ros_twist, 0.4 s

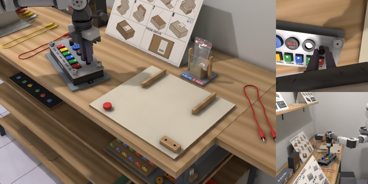R 656 55 76, 0 0 -100, 3 -100 0, 17. Base. Camera -36 -823 736, 59 54 -60, 66 -75 -4

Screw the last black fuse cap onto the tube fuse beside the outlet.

twist: {linear: {x: 0.000, y: 0.001, z: 0.000}, angular: {x: 0.00, y: 0.02, z: -1.15}}
gripper: {position: 0.000}
cmd_vel: {linear: {x: 0.000, y: 0.000}, angular: {z: 0.000}}
